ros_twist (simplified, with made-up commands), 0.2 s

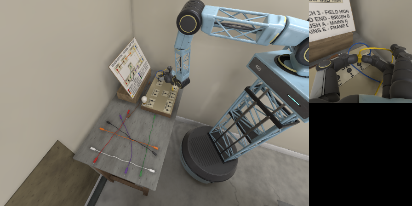R 450 -581 897, 27 -86 -43, -94 -34 9, 7, tips 0 -18 158, 30 94 177, 0 12 160, -30 94 177. Base. Camera 820 333 1732, -20 -58 -79, -96 26 6

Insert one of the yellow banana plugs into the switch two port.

twist: {linear: {x: 0.000, y: -0.003, z: -0.039}, angular: {x: 0.02, y: 0.01, z: 0.00}}
gripper: {position: 0.000}
thumb: {thumb_x: 0.000, thumb_y: 0.000, thumb_z: 0.000}
index: {index_x: 0.000, index_y: 0.000, index_z: 0.000}
middle: {middle_x: 0.000, middle_y: 0.000, middle_z: 0.000}
ring: {ring_x: 0.000, ring_y: 0.000, ring_z: 0.000}
cmd_vel: {linear: {x: 0.000, y: 0.000}, angular: {z: 0.00}}
